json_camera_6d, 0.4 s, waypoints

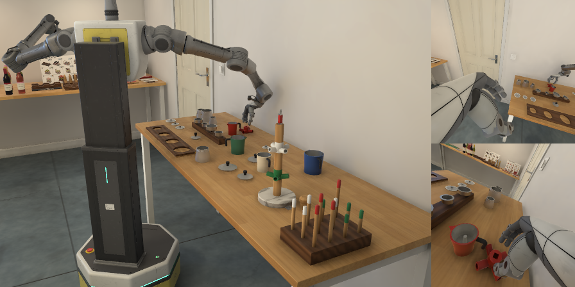R 193 -133 2401, -19 95 26, -31 -31 90, 46, tips 14 20 134, 26 82 136, 6 82 135, -11 44 72. L -821 -563 2387, 53 84 -9, -56 27 -78, 56, tips 13 -15 134, 25 -87 135, 7 -87 136, -11 -44 71. Base. Camera 731, -1 -95 -33
{"right": {"position": [0.193, -0.133, 2.401], "rotation": [-0.930, -0.093, -0.355, -0.312, -0.306, 0.899], "gripper": 0.046, "thumb": [0.014, 0.020, 0.134], "index": [0.026, 0.082, 0.136], "middle": [0.006, 0.082, 0.135], "ring": [-0.011, 0.044, 0.072]}, "left": {"position": [-0.821, -0.563, 2.387], "rotation": [0.630, -0.470, -0.618, -0.564, 0.271, -0.780], "gripper": 0.056, "thumb": [0.013, -0.015, 0.134], "index": [0.025, -0.087, 0.135], "middle": [0.007, -0.087, 0.136], "ring": [-0.011, -0.044, 0.071]}, "base": [0.000, 0.000, 0.000]}

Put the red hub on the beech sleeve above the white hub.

{"right": {"position": [0.189, -0.102, 2.409], "rotation": [-0.933, -0.093, -0.347, -0.307, -0.298, 0.904], "gripper": 0.033, "thumb": [0.015, 0.025, 0.134], "index": [0.026, 0.072, 0.136], "middle": [0.006, 0.074, 0.135], "ring": [-0.010, 0.043, 0.072]}, "left": {"position": [-0.822, -0.563, 2.387], "rotation": [0.630, -0.470, -0.618, -0.564, 0.271, -0.780], "gripper": 0.058, "thumb": [0.013, -0.014, 0.134], "index": [0.025, -0.087, 0.135], "middle": [0.007, -0.087, 0.136], "ring": [-0.011, -0.044, 0.071]}, "base": [0.000, 0.000, 0.000]}
